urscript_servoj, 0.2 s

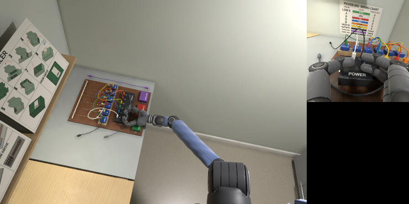R joints -19 22 43 80 -38 16 102, 553 -801 64, 98 -6 -16, -4 -100 8, 16, tips 0 -20 159, 15 18 160, -15 19 160. Torso joints 935. Base. Camera 391 41 1557, -1 -56 -83, -98 -16 12
servoj([-0.3400, 0.3812, 0.7551, 1.3985, -0.6590, 0.2792, 1.7791])
rq_move(228)
set_thumb([0.000, -0.020, 0.159])
set_index([0.015, 0.018, 0.160])
set_middle([-0.015, 0.019, 0.160])
set_torso([0.935])
set_base([0.000, 0.000, 0.0000])

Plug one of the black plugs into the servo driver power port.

servoj([-0.3423, 0.3810, 0.7584, 1.4071, -0.6603, 0.2739, 1.7843])
rq_move(230)
set_thumb([0.000, -0.019, 0.159])
set_base([0.000, 0.000, -0.0001])
